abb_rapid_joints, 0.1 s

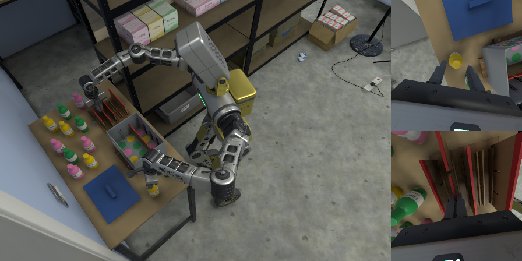R joints 97 35 -111 52 -74 81 -94, 585 -323 85, 0 0 -100, -95 -32 0, 3. L joints 125 49 -124 110 -79 68 -136, 458 216 160, 20 -4 -98, -19 -98 0, 48. Torso joints 416. Base. Camera 423 713 1295, -19 -49 -85, -92 38 -2
T_ROB_R: MoveAbsJ [97.4,34.9,-111.1,51.9,-74.5,80.5,-94.3], vmax, fine, tool0;
T_ROB_R: g_MoveTo 3.1;
T_ROB_L: MoveAbsJ [125.2,48.7,-124.0,109.8,-79.1,68.4,-136.4], vmax, fine, tool0;
T_ROB_L: g_MoveTo 48.2;
Set_torso [415.9];
Set_base [0.0,0.0,0.0];

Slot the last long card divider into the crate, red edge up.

T_ROB_R: MoveAbsJ [99.0,35.2,-110.7,52.4,-74.4,82.2,-94.0], vmax, fine, tool0;
T_ROB_R: g_MoveTo 0.1;
T_ROB_L: MoveAbsJ [125.2,48.8,-124.0,109.9,-79.1,68.4,-136.4], vmax, fine, tool0;
Set_base [-0.2,0.0,0.0];
